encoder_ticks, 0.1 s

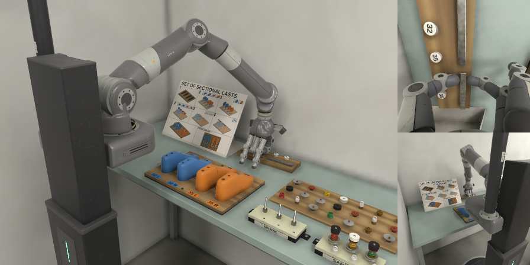R joints -3 62 -30 80 22 55 125, 675 -184 32, 0 0 -100, -100 -2 0, 15, tips 0 -21 158, 30 104 172, 0 17 160, -30 107 171. Torso joints 862. Base. Camera -545 -893 709, 69 61 -38, 66 -75 1
2018,2753,1706,2962,2297,2678,3473,15,0,-21,158,30,104,172,0,17,160,-30,107,171,862,0,0,2048

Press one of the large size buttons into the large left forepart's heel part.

2018,2752,1705,2962,2296,2679,3473,16,0,-22,158,30,120,160,0,18,160,-30,123,159,862,0,0,2048
